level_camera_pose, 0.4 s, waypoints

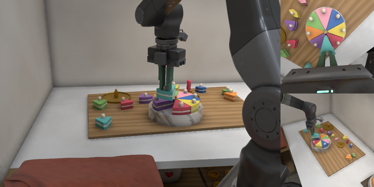R 79 324 967, 0 100 0, 81 0 -59, 13. Base. Camera 462, 0 34 94, 100 0 0
R520581492500600500581500441013 B500500500

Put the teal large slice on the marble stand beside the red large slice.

R520583492500600500581500441000
